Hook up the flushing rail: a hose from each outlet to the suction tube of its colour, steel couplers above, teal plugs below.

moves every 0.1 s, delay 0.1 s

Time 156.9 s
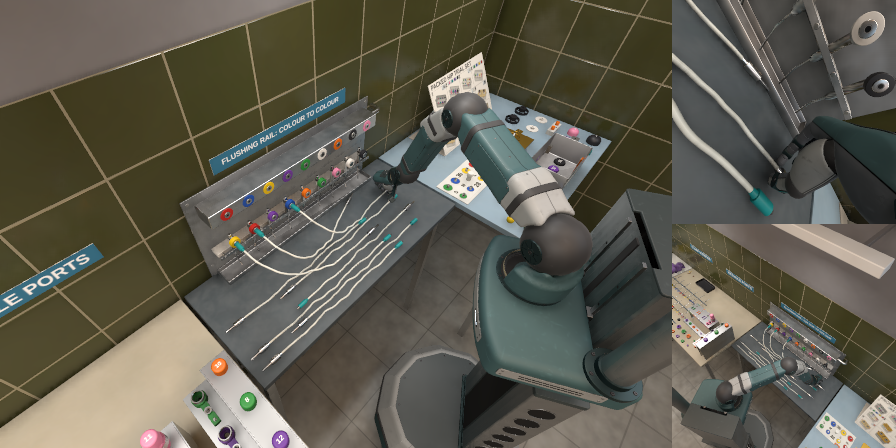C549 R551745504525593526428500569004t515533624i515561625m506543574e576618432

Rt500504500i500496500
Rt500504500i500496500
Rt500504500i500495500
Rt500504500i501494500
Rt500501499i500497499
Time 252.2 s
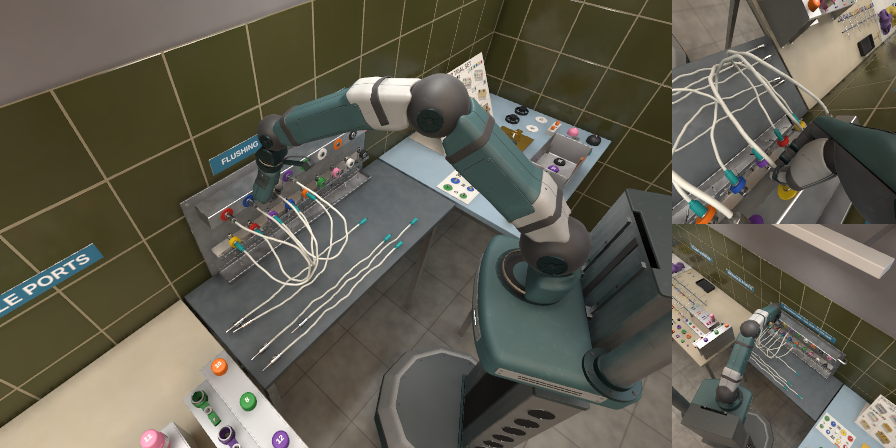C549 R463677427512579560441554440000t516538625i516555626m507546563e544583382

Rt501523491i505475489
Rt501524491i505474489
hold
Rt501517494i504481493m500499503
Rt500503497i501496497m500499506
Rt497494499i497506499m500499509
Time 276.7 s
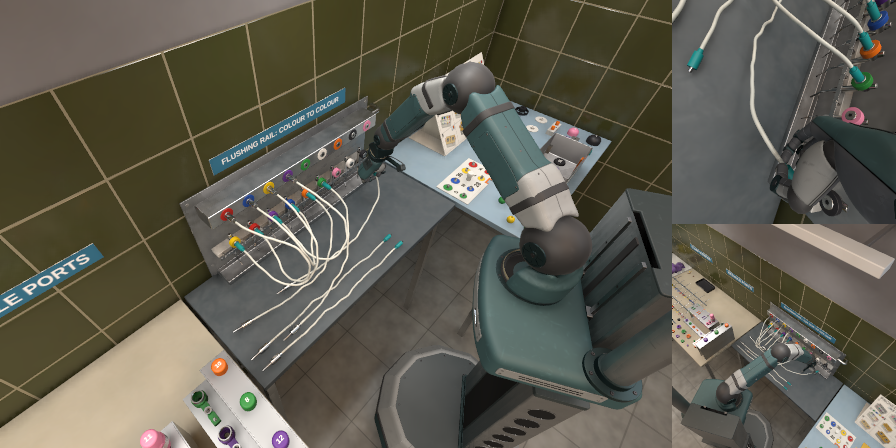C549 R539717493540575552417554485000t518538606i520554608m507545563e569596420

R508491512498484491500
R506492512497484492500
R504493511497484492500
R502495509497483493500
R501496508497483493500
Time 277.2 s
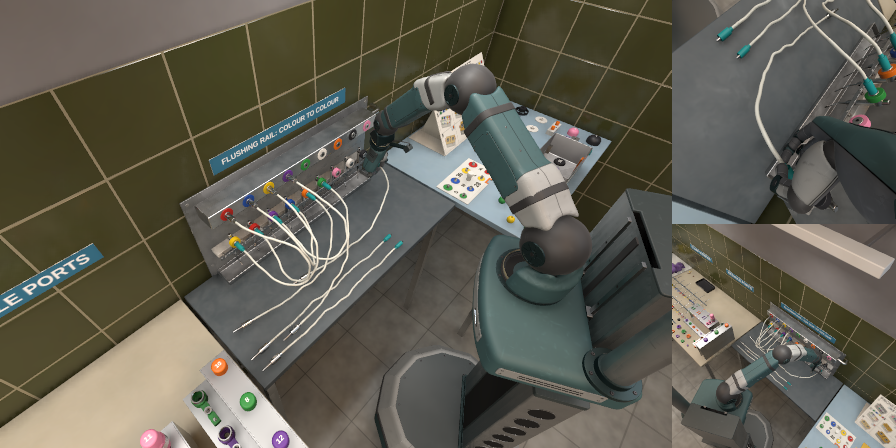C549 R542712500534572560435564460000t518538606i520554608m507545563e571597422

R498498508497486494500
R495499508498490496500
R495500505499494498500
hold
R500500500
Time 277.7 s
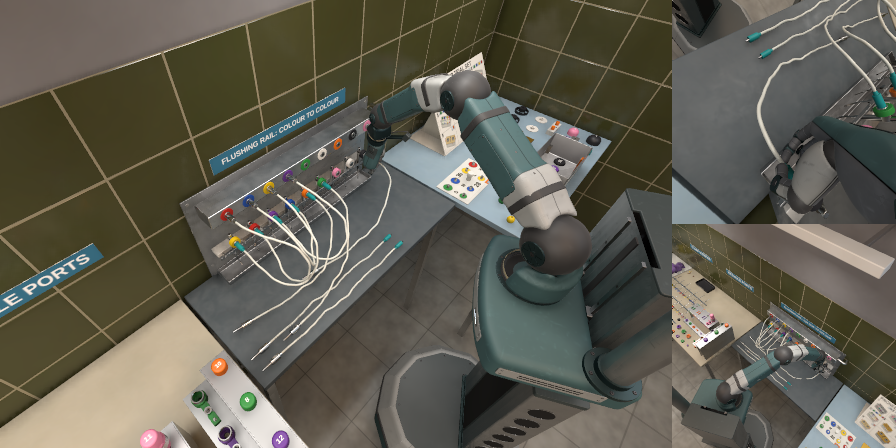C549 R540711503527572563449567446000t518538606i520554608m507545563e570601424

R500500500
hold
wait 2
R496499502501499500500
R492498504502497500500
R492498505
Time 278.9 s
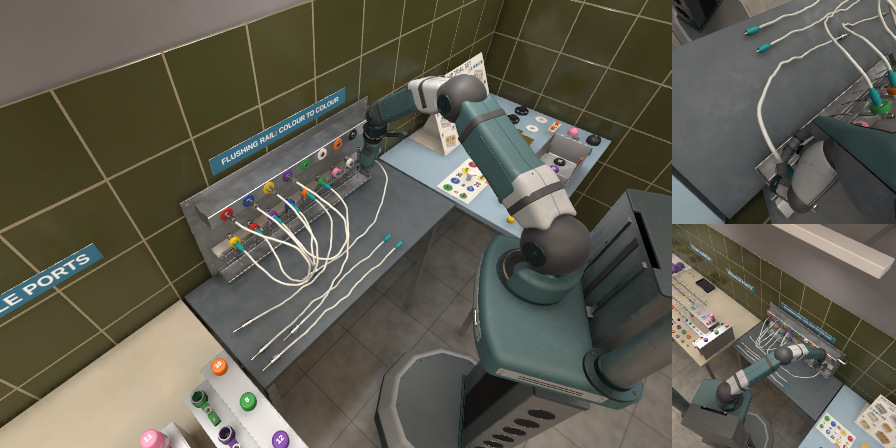C549 R537711505525572565450567445000t518538606i520554608m507545563e569604424

R489499510t502518488i503483488
R488498511501499500500t502521486i503481486
R488497510t502523484i504479484
R491497508t503525482i505477482
Rt503526481i505477481
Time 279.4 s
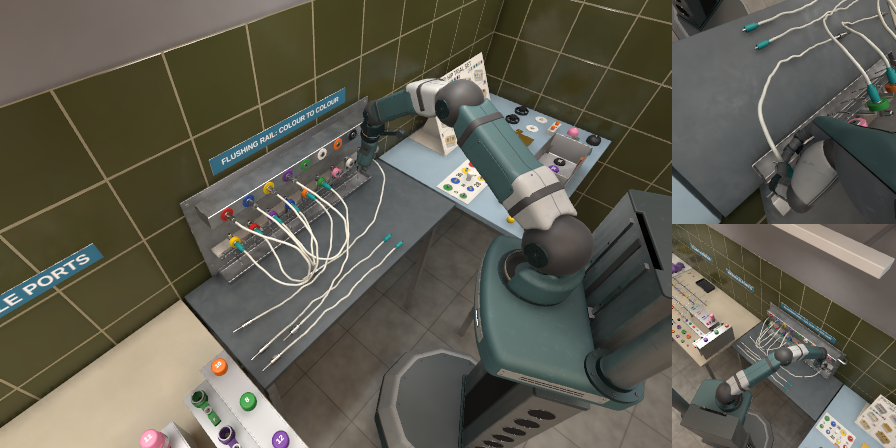C549 R535711507525572565451567445000t519538605i520554607m507545563e568607425

R491497508
hold
R489498509
R488498510501499500500
hold
hold
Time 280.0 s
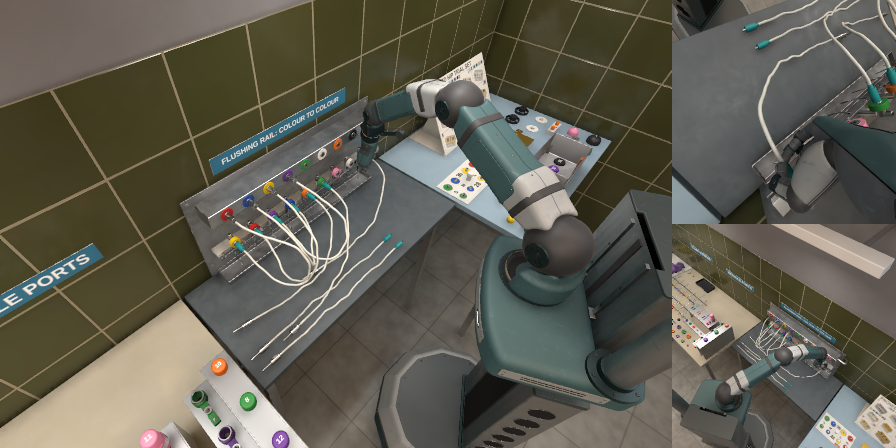C549 R535711507524572565451567444000t520538605i519554607m507545563e567607425

R488498511
R488498512
hold
hold
R486498514
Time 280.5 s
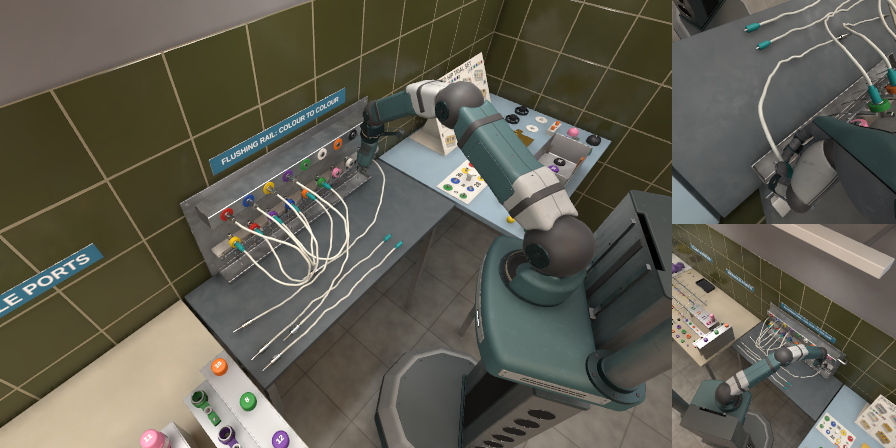C549 R535711507524572565452567444000t520538605i519554607m507545563e567608425

R485498515
hold
hold
R483498516
R482498517
hold
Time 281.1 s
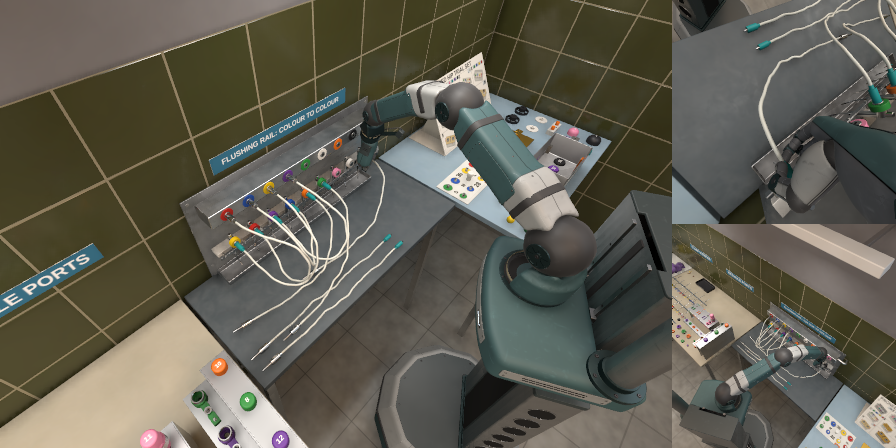C549 R535711507524572565452567444000t520538605i520554607m507545563e567609425

hold
R495505504500500499500
hold
hold
hold
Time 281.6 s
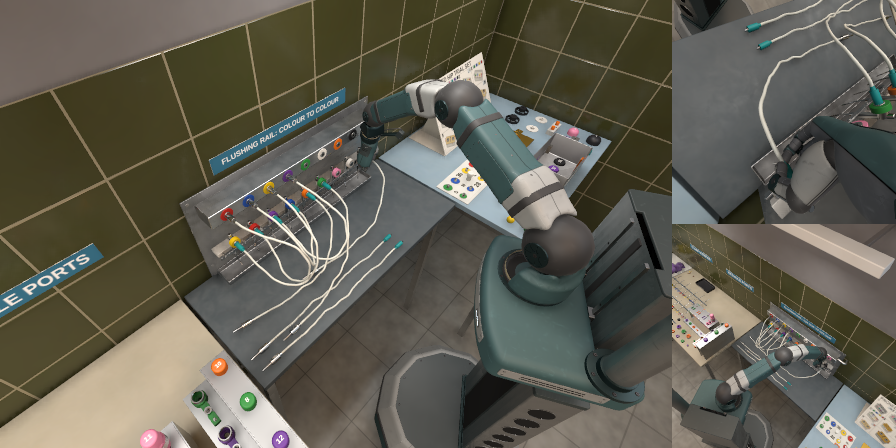C549 R534712507524572565452567443000t521537605i519553606m507545563e567607425

R494502505
R495502505500501500500
R496503504
R497503503501501501500
R498503503501502501500
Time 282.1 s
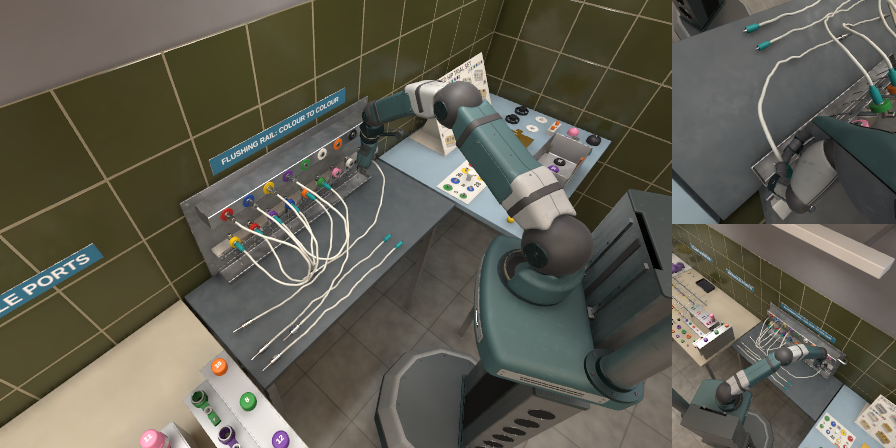C549 R534712507524572565452567444000t521537605i519553607m507545563e567608425

R499503502
hold
hold
R499503502
R500503501
R501503500
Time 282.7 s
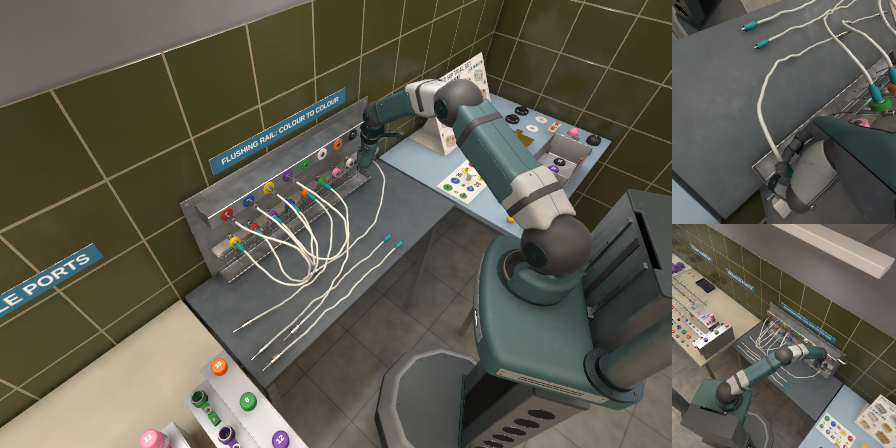C549 R535712507525572565450567445000t520538605i519553607m507545563e568607425

R502503499
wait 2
Rt502526482i505478482
Rt501519488i504484488m500500502
Rt499505497i501498496m500499507
Rt498495501i499508500m500501507
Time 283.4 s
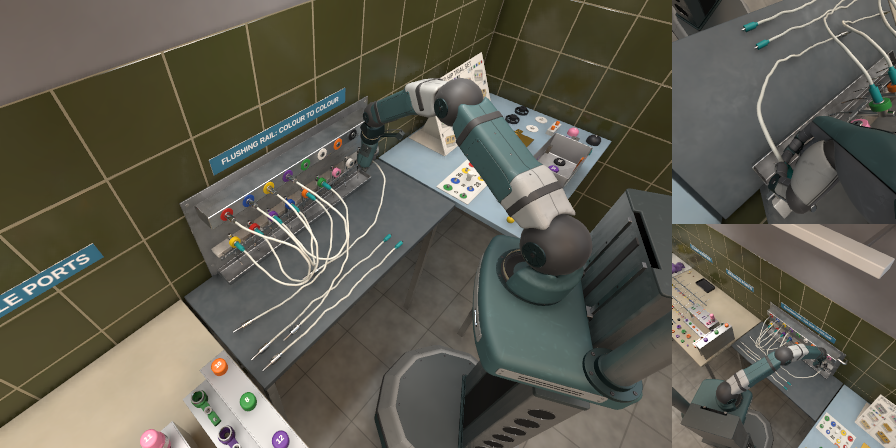C549 R535712507525572565450567445000t520538605i519553607m507545563e568606425

Rt498493502i499510501m500500505
Rt498494502i498509502
R500501500t498496501i499504501m499500502
Rt500499500i499500500m499499504
R500498499t500501500i500499500m500500502
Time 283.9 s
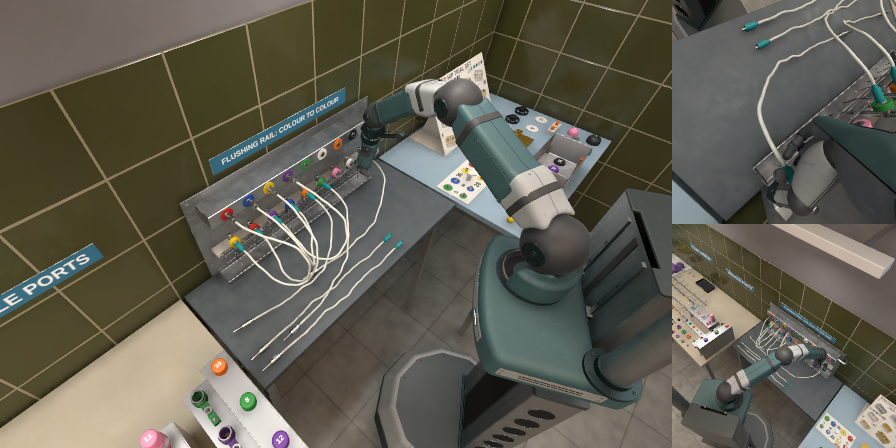C549 R535713506525572565450567445009t517530607i518564608m506544571e568606425

R499494494m500500502
R497488488500499500500
R496486483501501501500
R495488480501504502500
R495494477502509504500
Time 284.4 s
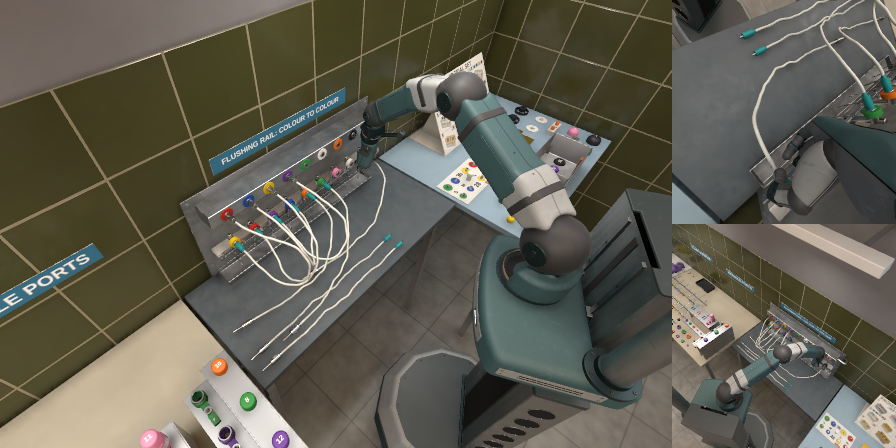C549 R534708502525572565450567446007t517531607i518563608m506544574e568600422

R495499476502513506500
R497504475502516507500
R498508476502517508500
R500510477503517509500
R501510478503517509500
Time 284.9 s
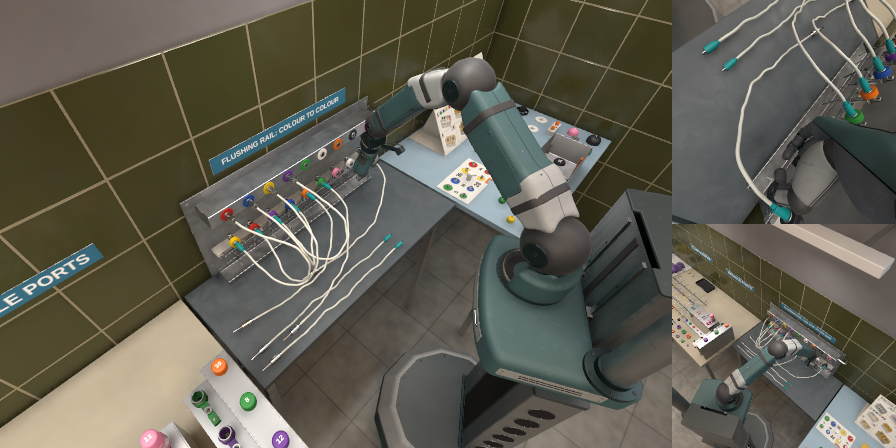C549 R533709490532572561431562462007t517531607i518563608m506544574e567591416

R502511478502517509500
R503512478501516510500
R503513478501516510500
R504514478501516510500
R505514478501516511500
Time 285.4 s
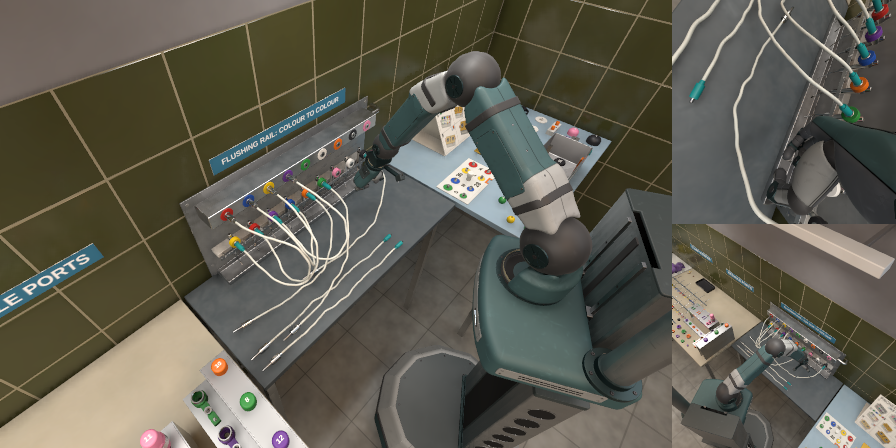C549 R535715478536576553414549488007t517531607i518563608m506544574e567587413

R507514478501516511500
R507515478500515511500
R508516478500515511500
R508516477500515512500
R509517477500515512500
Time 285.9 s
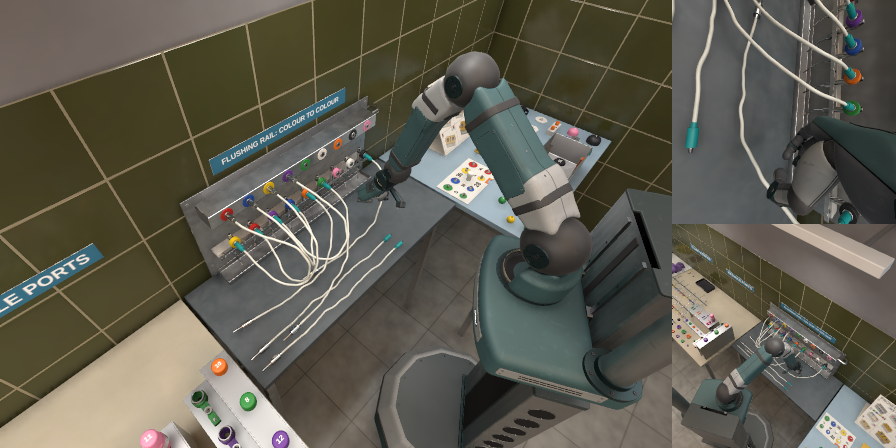C549 R538723466534583544406531515007t517531607i518563608m506544574e566588413

R510517476500515512500
R511518476500514512500
R512519475500514513500
R512518475499513513500
R511515479499511510500
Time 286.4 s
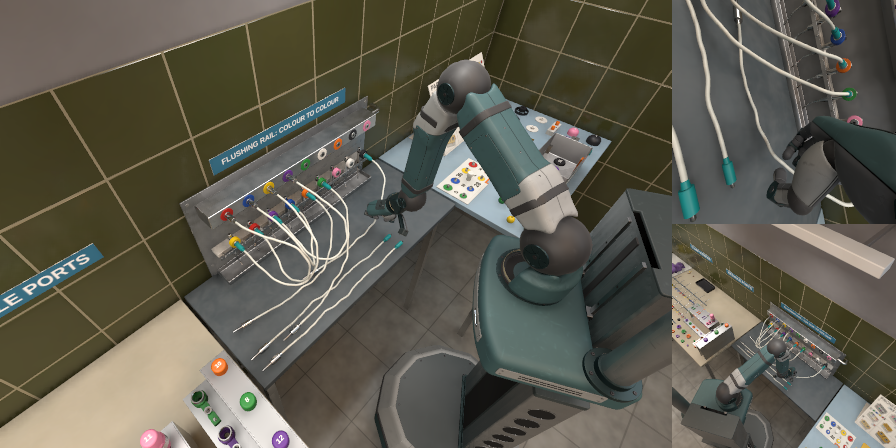C549 R543732453525590536409509541007t517531607i518563608m506544574e564593416

R508512484500507507500
R504507491500504504500
R501502497
hold
hold
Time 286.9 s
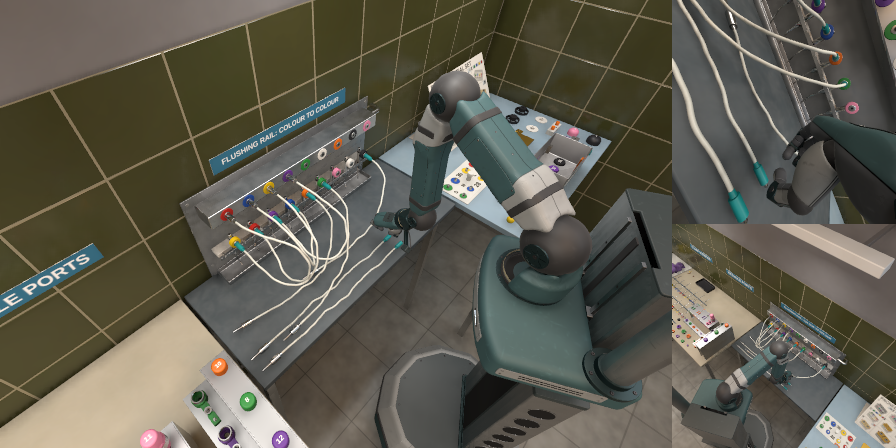C549 R546737446518593532414499551007t517531607i518563608m506544574e563599418

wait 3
R502511501t500501499i500498499
R504521502t501507497i501493497m500500498
R503524502500501500500t501502499i501497499m500500501
R501519501t501507497i501493497m500500498
R500511500500500500500t500498502i500502502m500500501
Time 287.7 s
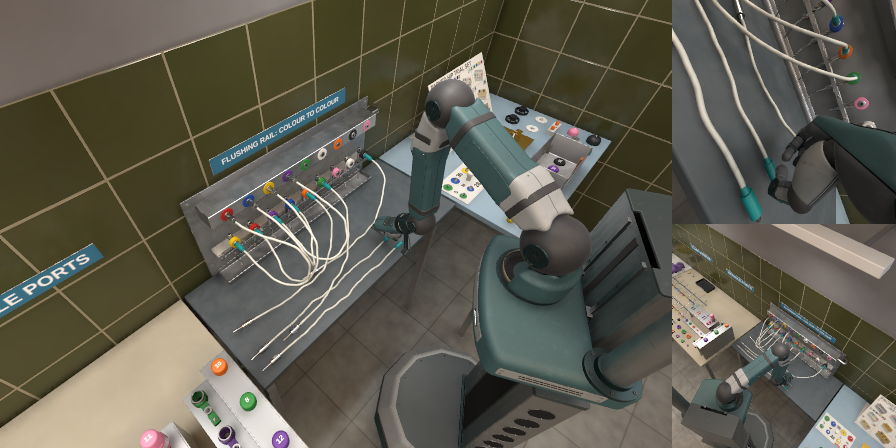C549 R547744446519593532414500552001t518535605i519559606m506544573e562606421

R501504499t499497502i499503502m500500501
R504501497
R506500495
R507500493500501500500
R507500492
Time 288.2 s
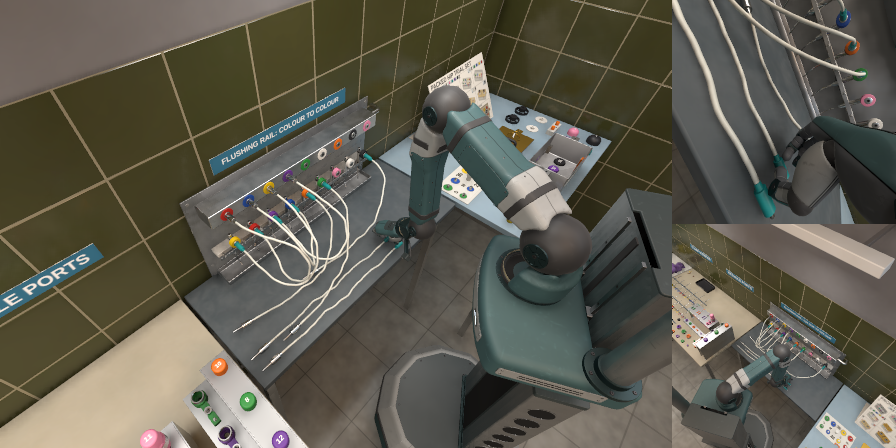C549 R549747445519593532415500552004t517533607i518561608m506544574e562609422

R501500491500499500500
R495501491500497500500
R494504494
R497506499
R499507500
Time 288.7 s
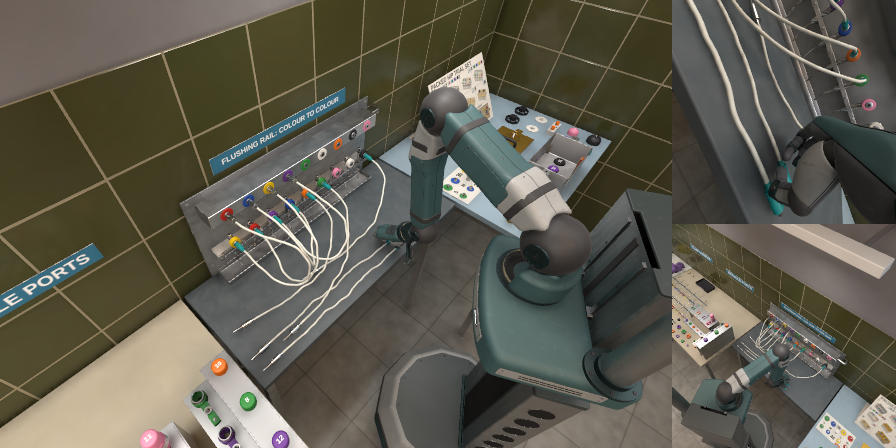C549 R549748441519593532414500550004t517533606i518561608m506544574e560610422

R500507500t501500500
Rt501499500
Rt502499500
hold
hold
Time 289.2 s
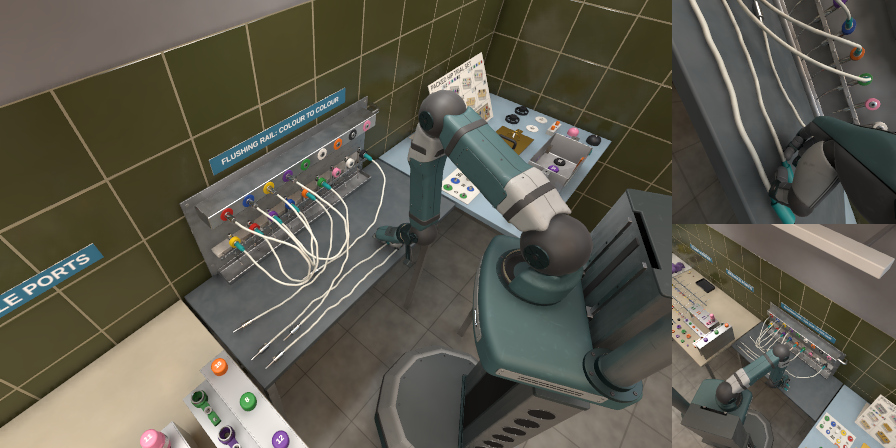C549 R549749441519593532414500550004t517533606i518561607m506544574e560611422

hold
hold
Rt502499501
hold
Ri500500501
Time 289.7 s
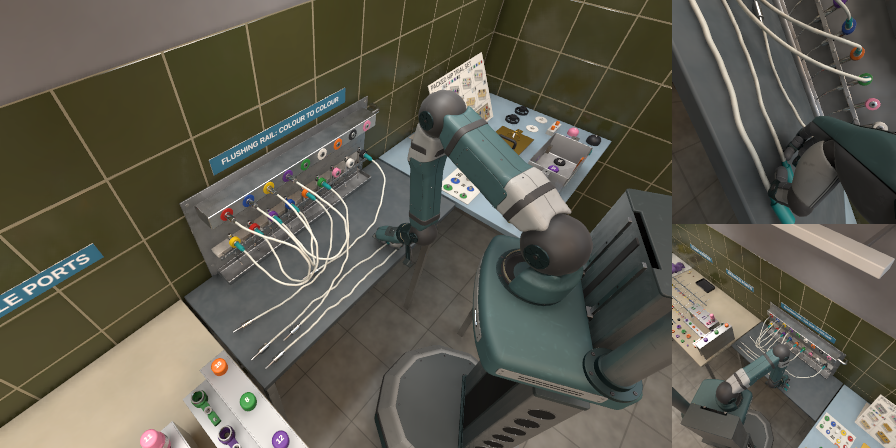C549 R549749441519593532414500550004t517533606i518561607m506544574e560611422

Rt501505501i501496501
Rt500505500
R500503499i500495500
Rt501503498i500496498
Rt503513491i503487492m500500497
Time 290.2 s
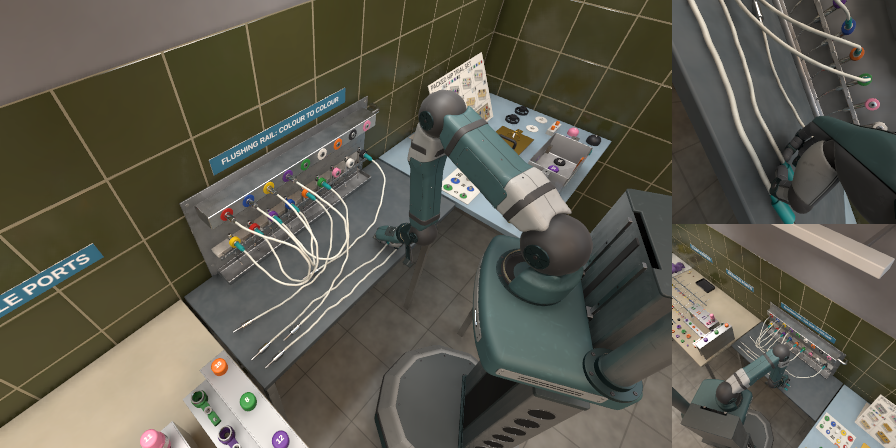C549 R549749441519593532414500550000t517536607i519558608m506544574e560611422

R500503500t504523484i505479485
R499500501t505524482i505479484m500500497
R499495501i505479485m500500497
R499489501t504523484m500500497
R499482501t504522485i505480486m500500497
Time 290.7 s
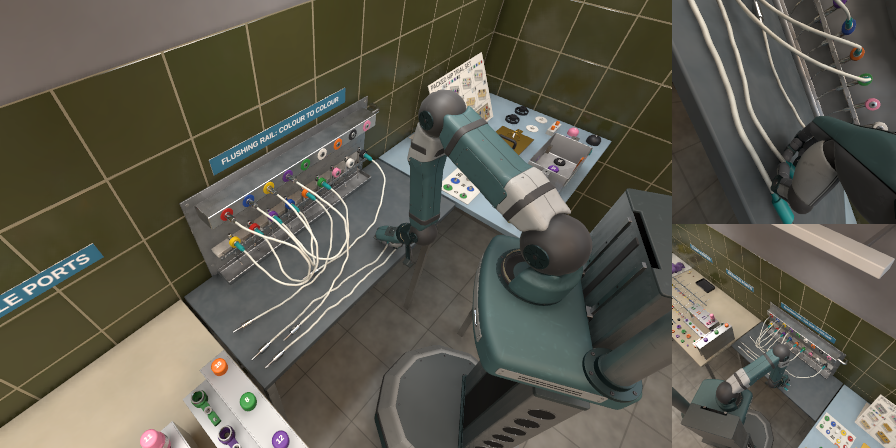C549 R549749441519593532414500550000t517539604i519554605m506544570e560611422

R500479500t503519488i504482489m500500497
R500480500t503516491i503485492m500500497
R500486500t502512493i502488494m500500497
Rt502512493i502489494m500500497
R500499500
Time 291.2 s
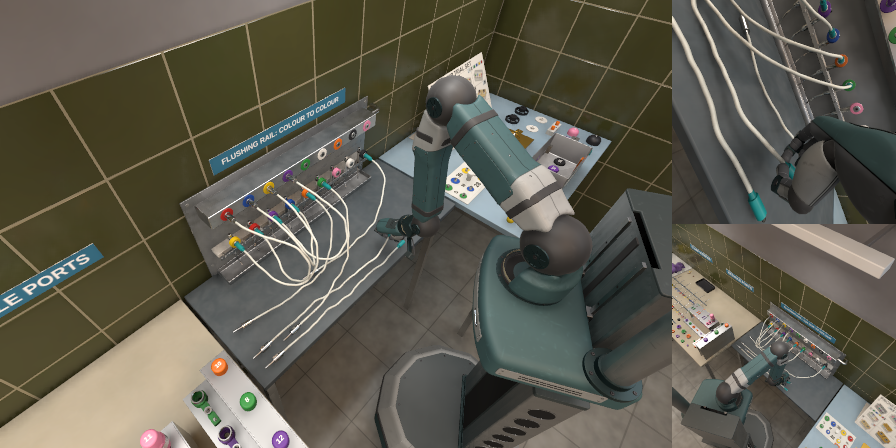C549 R548739442518593532414500550000t517538606i519554607m506544565e562601419

hold
Rm500501499
R498497504500498498500
R494491511500495495500
R490484519501491491500
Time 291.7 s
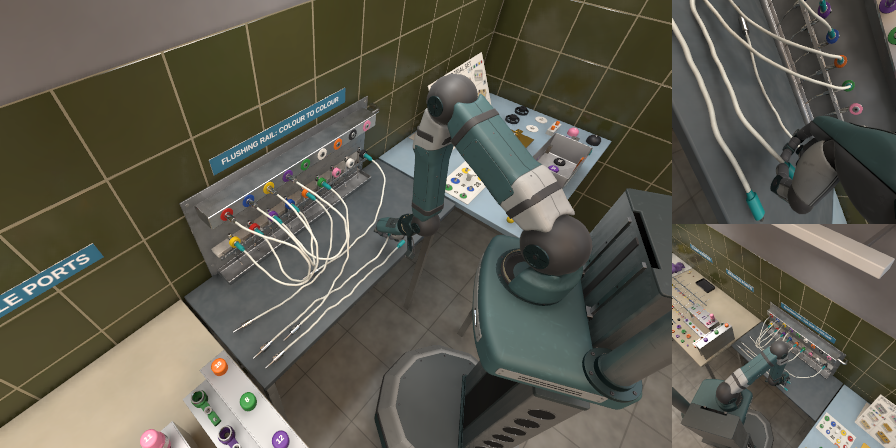C549 R548739442519593532413501550000t517538606i520554607m506544563e562600418

R487480525501488489500
R486478528501486487500
R486478529501485487500
R487479529501485487500
R488481529500485488500
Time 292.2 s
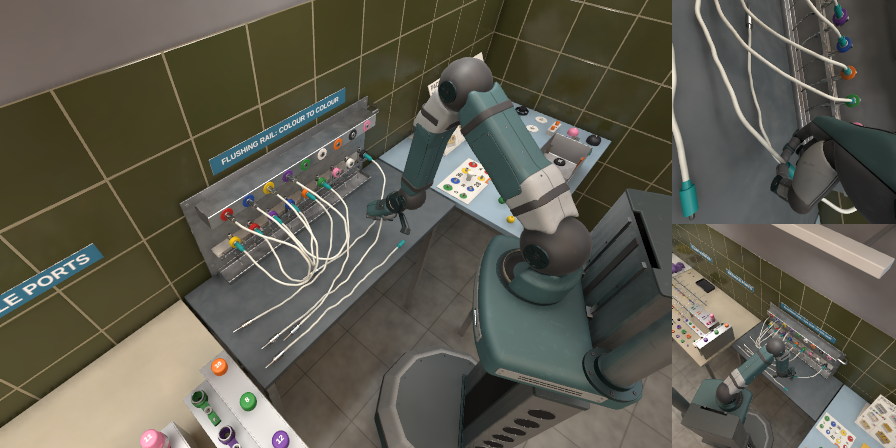C549 R542729455529587539406518530000t517538606i520554607m506545562e565590414

R489482528500485488500
R491483527500485488500t502515491i501486492
R492485526500485489500t503518489i502484490
R492487525500484489500t503520487i503482488
R492488524499484489500t503518489i503484490
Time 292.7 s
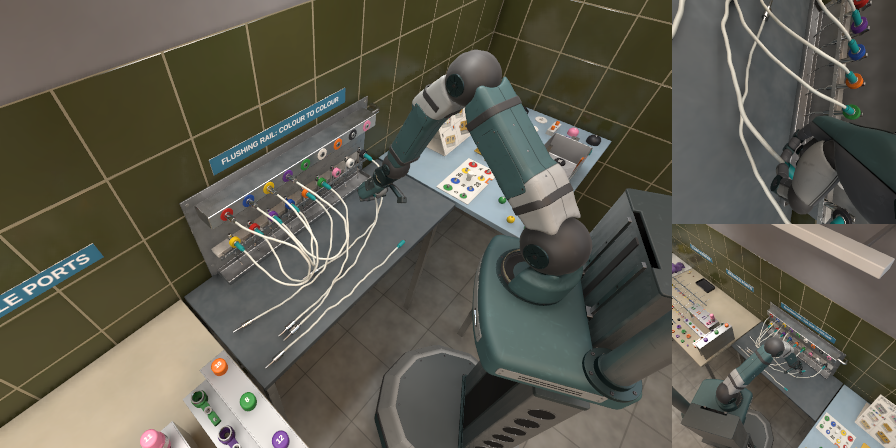C549 R537719470536580549408539504000t517538606i520554607m506545562e567586412

R493489523499484489500t504520487i504482488
R494491521499484490500t503518489i503484490m500501500
R494493519499483490500t503520487i504482488
R495494517499483491500t503517489i503485490m500501499
R495494515499483491500t502514492i502487493
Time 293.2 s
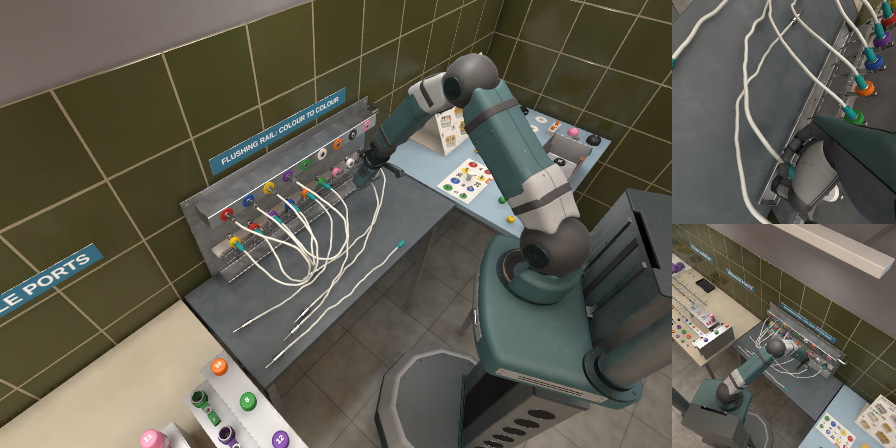C549 R533714482534574558420556476000t517538606i519554607m506545562e567589414

R495496513498483491500t502513493i502489494
R495497511497483492500m500499500
R494498510498485493500i502488493m500499501
R493499509499490495500
R494500507499495498500
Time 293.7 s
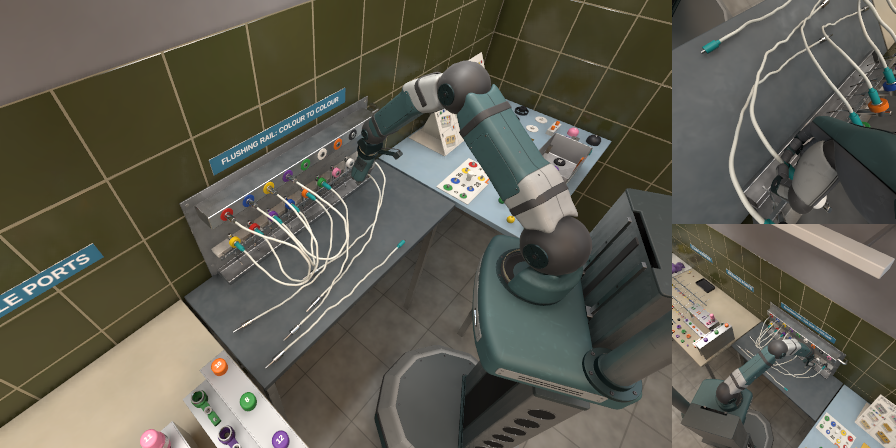C549 R530712489526571565441565453000t517538606i519554607m506545562e565594417

R497500503500498499500
hold
hold
R500500500500500500500
hold
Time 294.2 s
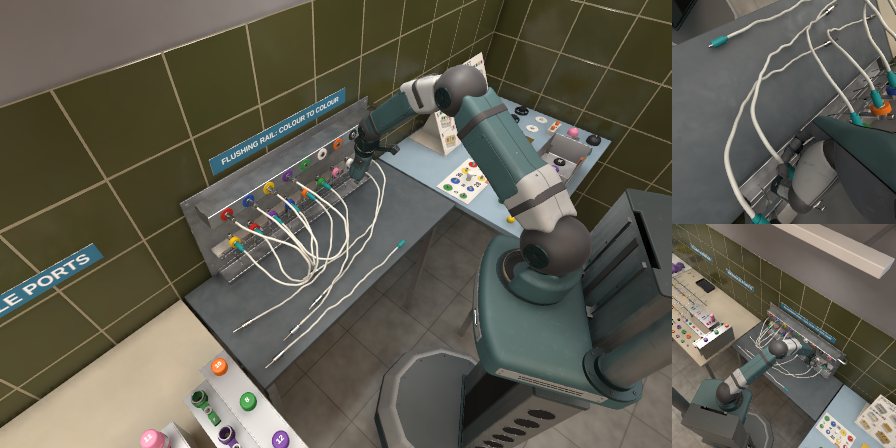C549 R528712491524571566444566449000t517538606i519554607m506545562e564596417

hold
R499500502501499500500
R497501504502498501500
R496501505503497501500
R496501504503497501500
R497500503
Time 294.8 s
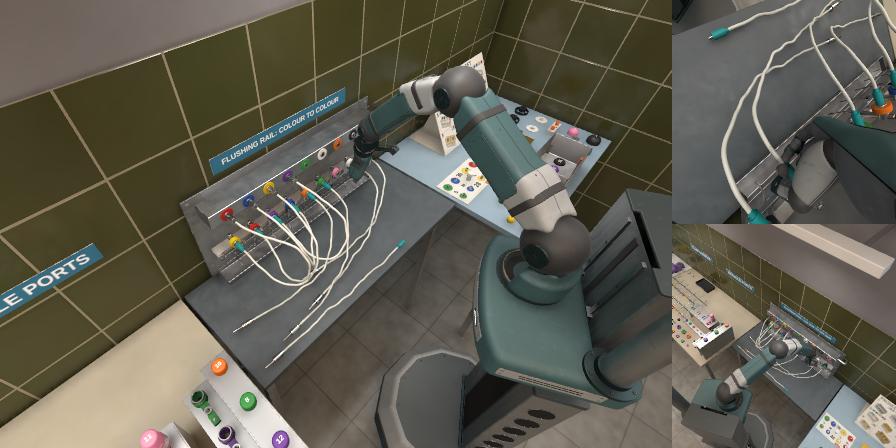C549 R527712493521569569445567450000t517538606i519554607m506545562e564596418

R497500503
R496500503
R497500502
R498499502
R498498501t503516490i503486491
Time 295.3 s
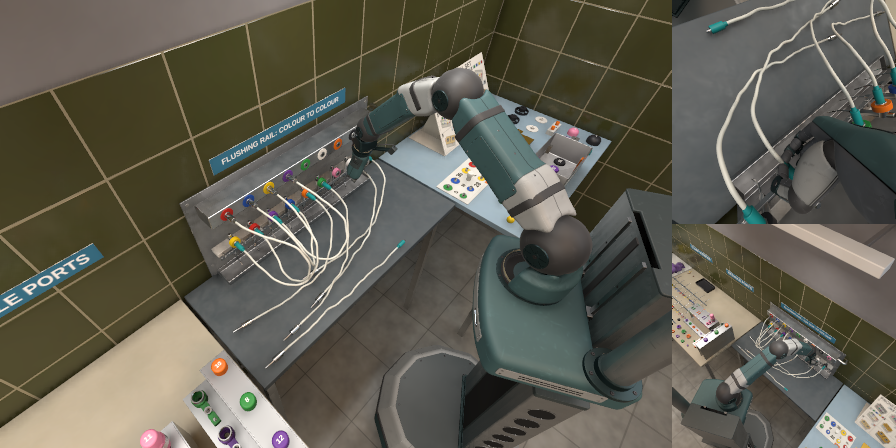C549 R525712494521569570445567450000t517538606i519554607m506545562e564597418

R497498501500499500500t503519488i503484489
R496497500t504521486i504482487
R496497500t504523484i505480485
R496497500t504525481i505478482
R494497504500499500500t504526480i505477481
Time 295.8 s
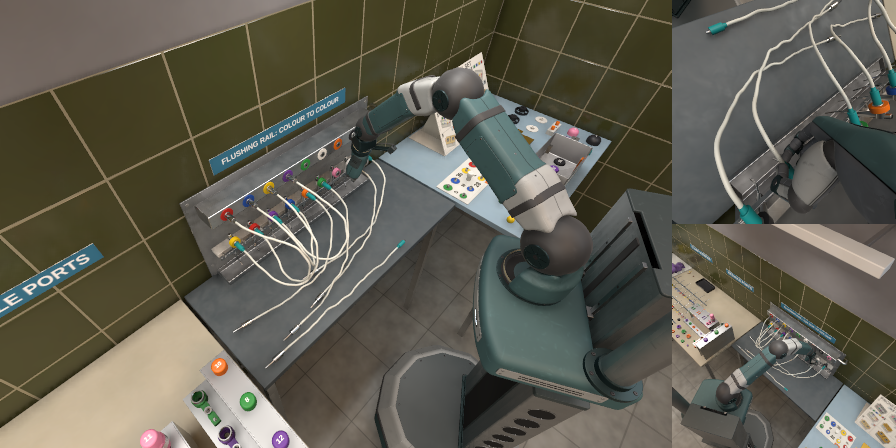C549 R525711493520569570446567449000t517538606i519554607m506545562e563597417

R491497508i506477482
R489497510
R487496511
R489498509
hold
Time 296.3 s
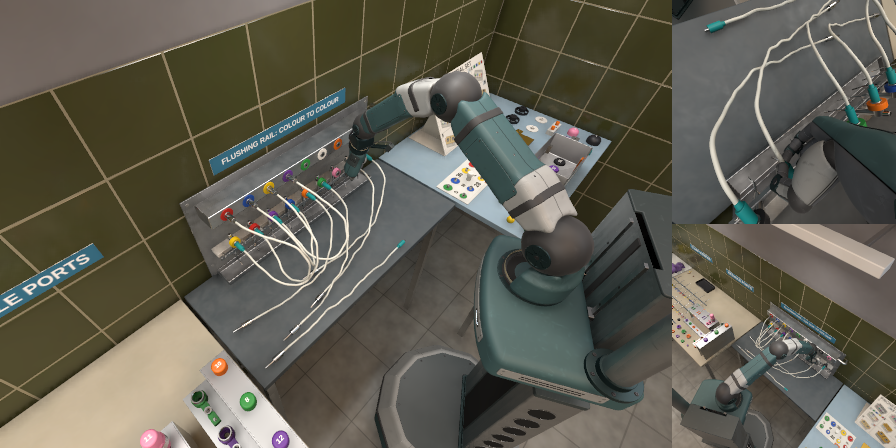C549 R523711495520570569447567448000t518539606i519554607m506545562e563599418

hold
R493497506
R497497503
R499498500
R502499498
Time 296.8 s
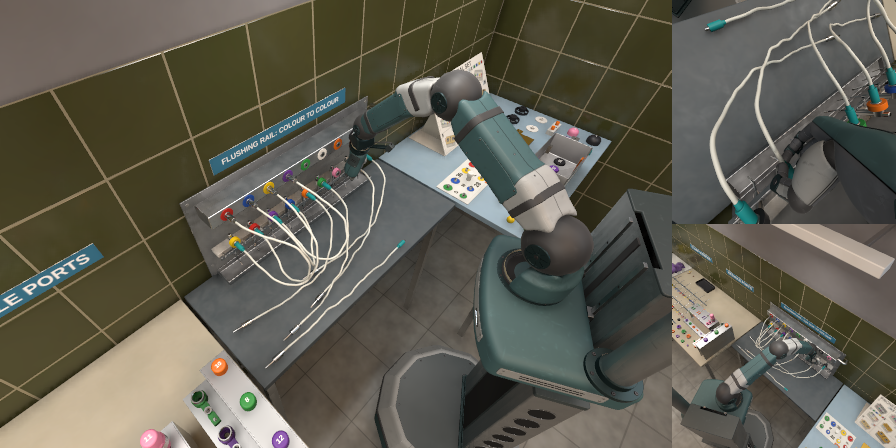C549 R523711494520569570447567449000t518538606i519554607m506545562e563599418

hold
R502499499
hold
hold
hold
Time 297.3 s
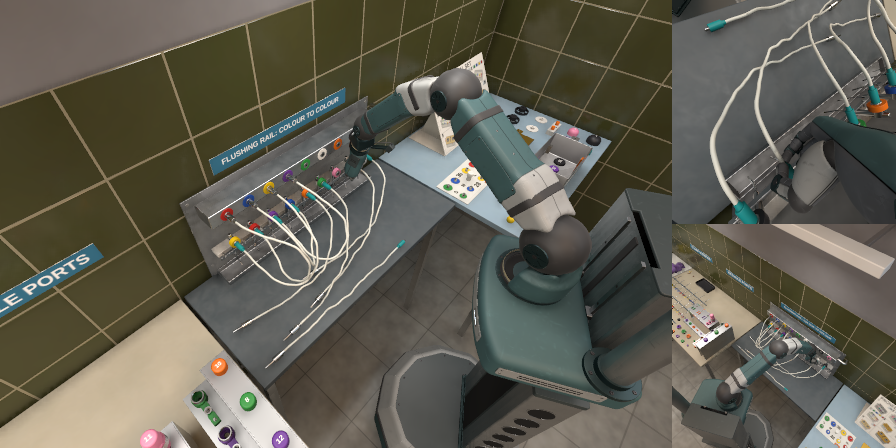C549 R523711494520569570447567449000t518539606i519554607m506545562e563598417

Rt503519487i504483488m500500502
Rt501505496i501497496m500499507
Rt500494501i499507500m500500507
Rt500492501i499508500m500499508
Rt500492502i499508501
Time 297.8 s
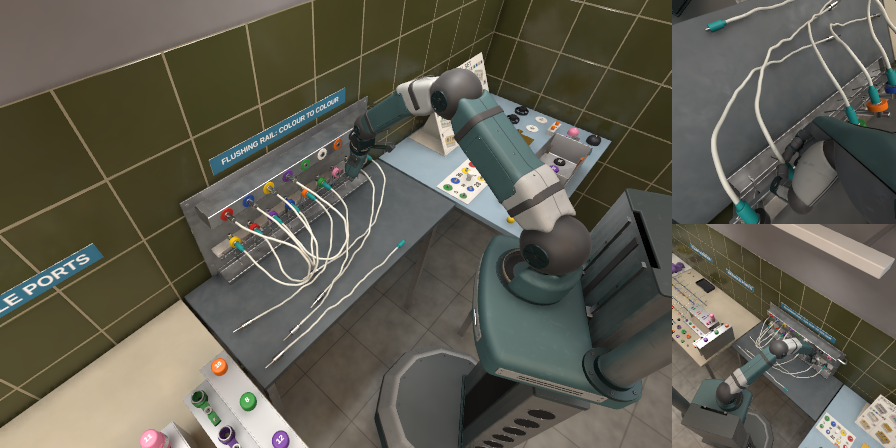C549 R524711494520569570447567449000t517536606i518558607m506544569e563598418

Rt500496500i499504501m500499504
Rt500500499i500501500m500500502
R500499499i500499500
R499494493
R497489486500499500500
R497485481500501501500
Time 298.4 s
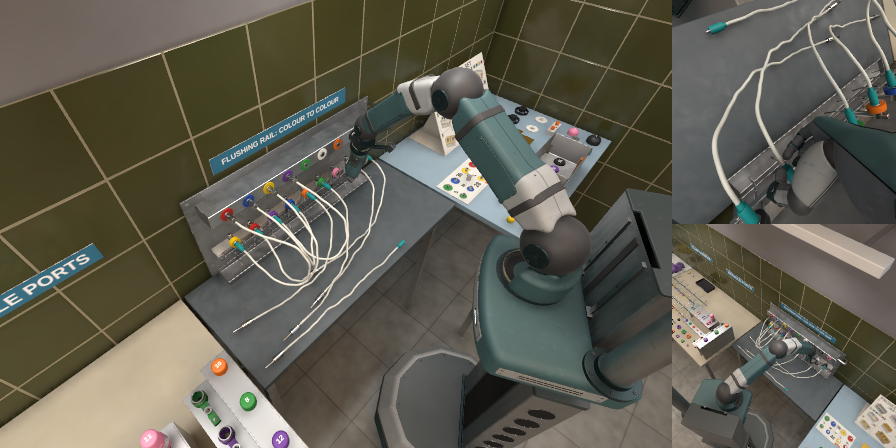C549 R524710493520569570447567449007t517531606i518563608m506543574e563596417

R499485478500505503500
R502490476501510505500
R506495475501514508500
R509501476501517509500
R510504478501517509500
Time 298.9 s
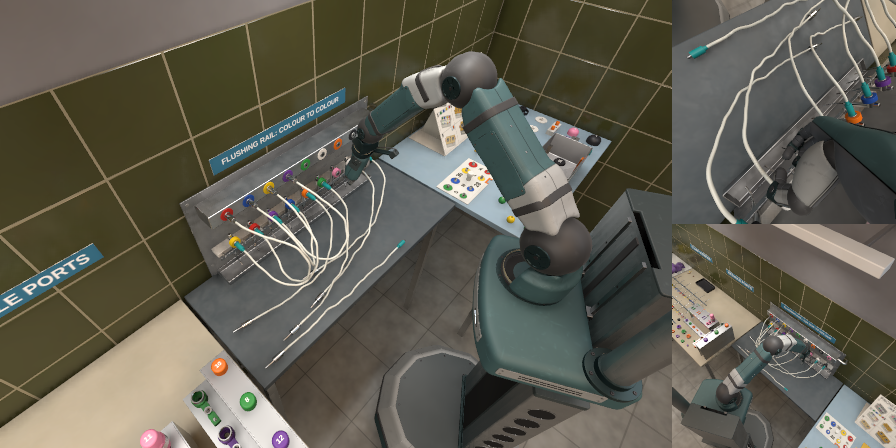C549 R524704481523570568436563457007t517531606i518563608m507543574e565585410

R511507479500516509500
R512509480500516509500
R513511480500516510500
R514513481500516510500
R515513481500516510500
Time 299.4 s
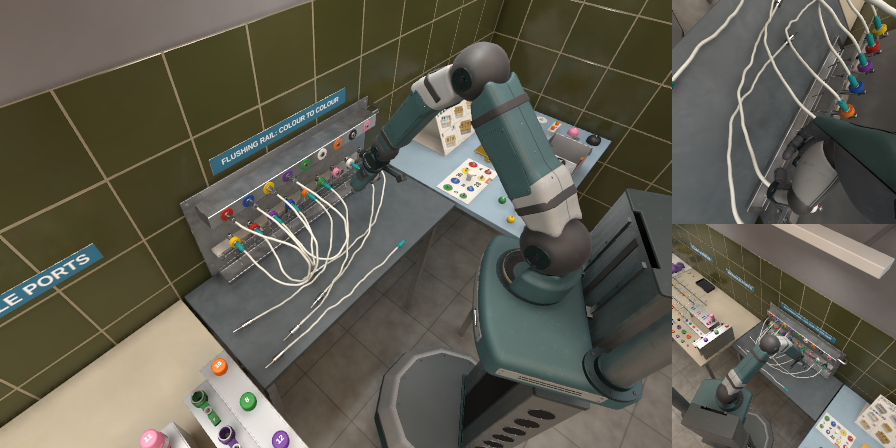C549 R531708470530574560416551480007t517531606i518563608m507543574e567580406

R516514481500516510500
R517516482500515510500
R517517482500515510500
R518518482500516511500
R518519482499516511500
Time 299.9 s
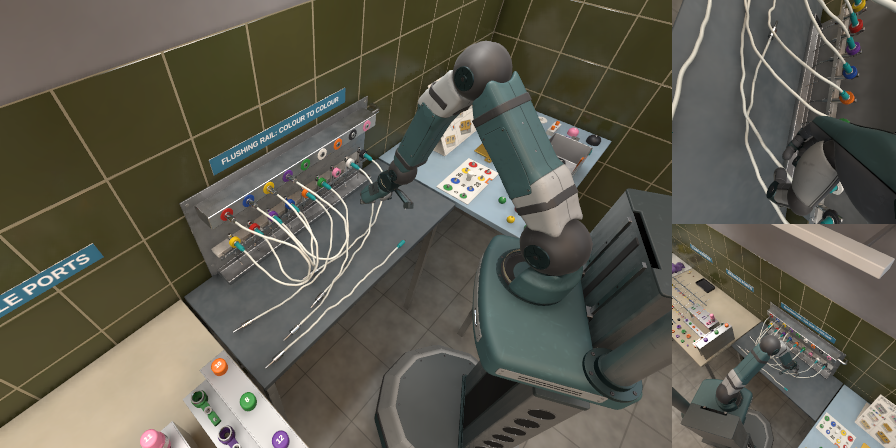C549 R540716460532580551406534506007t517531606i518563608m507543574e568581408

R519520482499515510500
R520521482499515510500
R521523482499515511500
R521523482499515511500
R521524482499515511500
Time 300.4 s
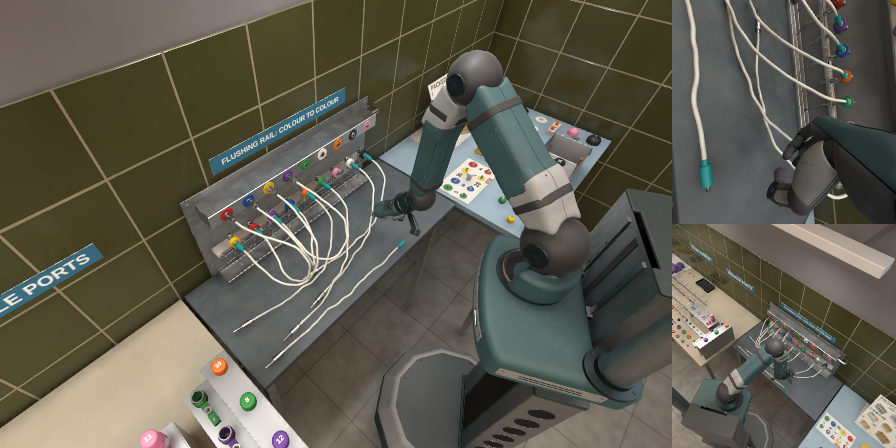C549 R550727450529587541407515533007t517531606i518563608m507543574e568588414

R520524483500514510500
R517520487500511508500
R512515491500508506500
R507508495500505503500
hold
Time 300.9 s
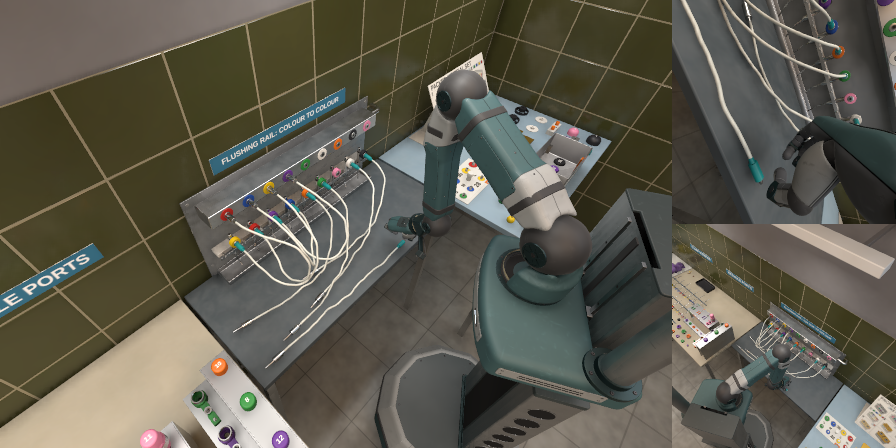C549 R558738442522591534415501553007t517531606i518563608m507543574e567601422

R500500500500500500500
R500500500
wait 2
R497508495500498500500
R494516491500497500500
R494519491
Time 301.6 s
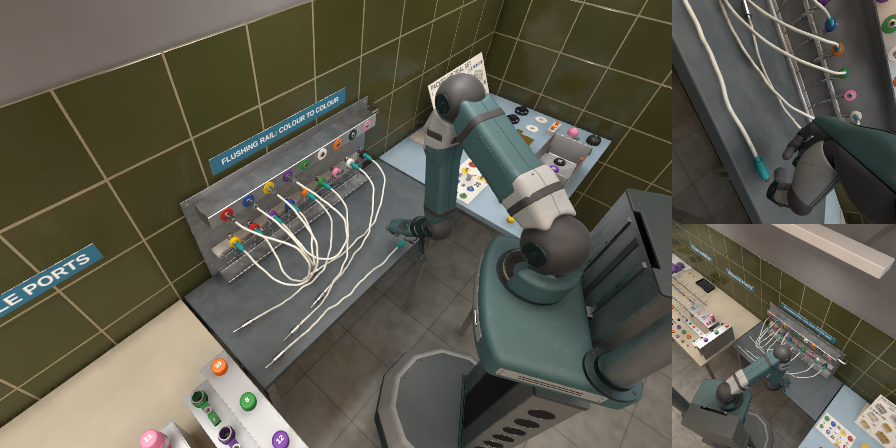C549 R559740441522591534416500554007t517531606i518563608m507543574e567603423

R496518494500498500500
R498516497500499500500
R499513498
R499508499
R500503499
